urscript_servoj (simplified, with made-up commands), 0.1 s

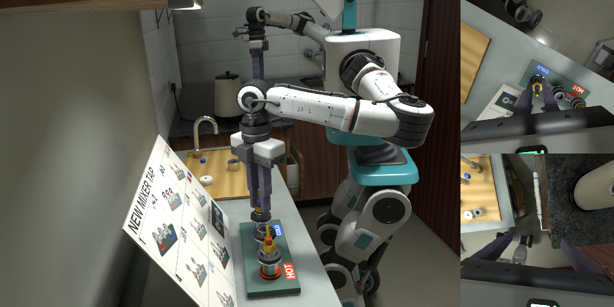R joints 120 53 -97 109 -67 100 -123, 400 -241 1070, 0 0 -100, 0 -100 0, 128. L joints 124 103 -113 108 86 -102 -123, 305 537 933, 0 -1 -100, -78 63 0, 24. Torso joints 343. Base. Camera 188 1274 1367, 22 -90 -37, -98 -20 -9
right: servoj([2.0963, 0.9281, -1.6873, 1.9083, -1.1713, 1.7535, -2.1418])
right: rq_move(0)
left: servoj([2.1664, 1.8040, -1.9748, 1.8807, 1.5048, -1.7784, -2.1510])
left: rq_move(208)
set_torso([0.343])
set_base([0.000, 0.000, 0.0000])

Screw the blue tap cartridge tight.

right: servoj([2.0961, 0.9276, -1.6874, 1.9089, -1.1714, 1.7534, -2.1409])
left: servoj([2.1192, 1.8037, -1.9363, 1.8841, 1.5062, -1.7646, -2.6057])
left: rq_move(186)
